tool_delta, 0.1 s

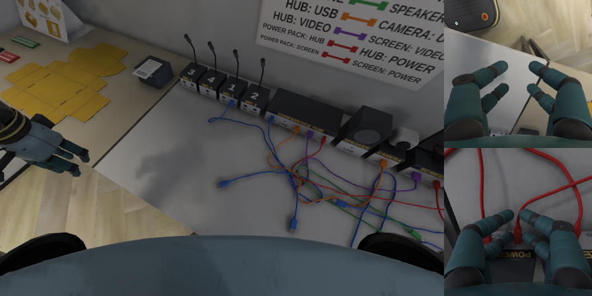R 739 526 117, -1 100 -2, -88 0 47, 6, tips 18 -13 130, 19 10 130, -19 14 130, -19 -14 130. L -358 381 176, 0 100 0, -98 0 20, 27, tips 18 22 131, 19 -21 131, -19 -21 131, -19 21 131. Base. Head 0 60. Camera 568, 0 87 50, 100 0 0

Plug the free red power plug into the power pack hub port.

R498500501500500500521t500493502i500515501m500507501r500493501 L487481508500500543500t500500500i500500500m500500500r500500500 B500500500 E500499
